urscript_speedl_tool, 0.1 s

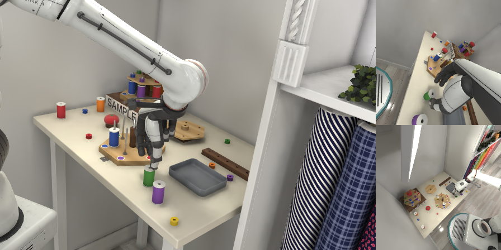R -45 495 878, 1 100 0, -39 1 92, 51, tips 22 30 177, 34 103 178, 9 103 178, -14 57 94, -30 56 85. Camera 587, 5 41 91, 99 -12 0

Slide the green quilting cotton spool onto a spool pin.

speedl(in_tool([-0.008, -0.006, 0.086, 0.00, 0.00, 0.00]), a=5)
rq_move(179)
set_thumb([0.000, 0.000, 0.000])
set_index([0.000, 0.000, 0.000])
set_middle([0.000, 0.000, 0.000])
set_ring([0.000, 0.000, 0.000])
set_little([0.000, 0.000, 0.000])
